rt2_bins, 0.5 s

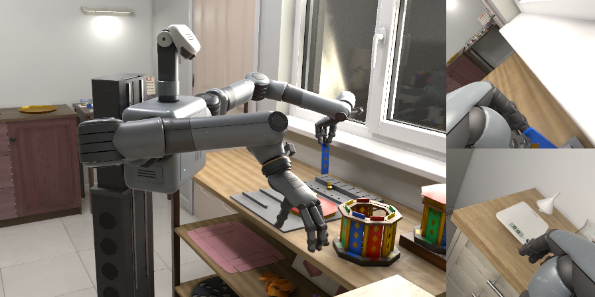R 500 -328 227, 0 0 -100, 85 -53 0, 96, tips 17 -13 122, 29 106 123, 6 107 125, -18 107 121. L 475 662 178, -1 0 -100, 72 -70 -1, 0, tips 16 -39 123, 24 -54 125, 6 -54 124, -13 -41 57. Base. Camera 601 -1248 665, -28 92 -27, 96 29 2

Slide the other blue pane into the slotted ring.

0 128 128 128 128 128 128 0 128 128 128 128 128 128 128 128 128 128 128 128 153 66 147 131 129 90 254 128 128 128 128 128 128 128 128 128 128 128 128 128 128 128
